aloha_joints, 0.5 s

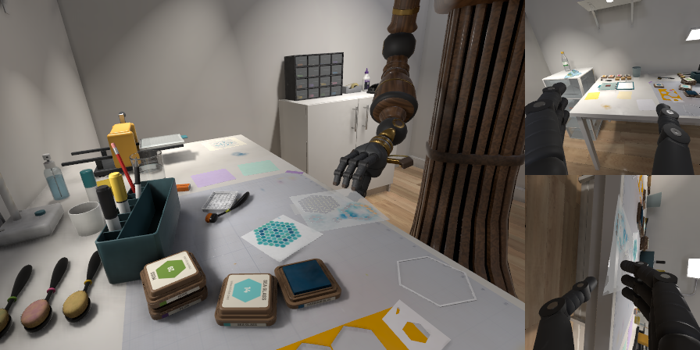R joints -28 4 84 -109 -23 124, 395 -352 767, 85 -36 -38, 35 -15 92, 35, tips 0 -33 145, 23 21 147, 0 21 147, -23 20 147. L joints 6 21 83 106 -38 -7, 666 260 1021, 82 -57 -7, -57 -80 -18, 126, tips 0 76 145, 23 -74 147, 0 -74 147, -23 -74 147. Torso joints 889. Camera 1001 -297 1043, -85 -38 -37, -38 92 -7
[0.101, 0.371, 1.445, 1.847, -0.656, -0.115, 1.00, 0.000, 0.076, 0.145, 0.023, -0.074, 0.147, 0.000, -0.074, 0.147, -0.023, -0.074, 0.147, -0.488, 0.072, 1.471, -1.905, -0.398, 2.171, 0.28, 0.000, -0.033, 0.145, 0.023, 0.021, 0.147, 0.000, 0.021, 0.147, -0.023, 0.020, 0.147, 0.889]

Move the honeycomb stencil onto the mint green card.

[0.101, 0.371, 1.445, 1.846, -0.656, -0.115, 1.00, 0.000, 0.076, 0.145, 0.023, -0.074, 0.147, 0.000, -0.074, 0.147, -0.023, -0.074, 0.147, -0.485, 0.072, 1.462, -1.938, -0.404, 2.205, 0.13, 0.000, -0.019, 0.145, 0.023, 0.013, 0.147, 0.000, 0.013, 0.147, -0.023, 0.013, 0.147, 0.889]
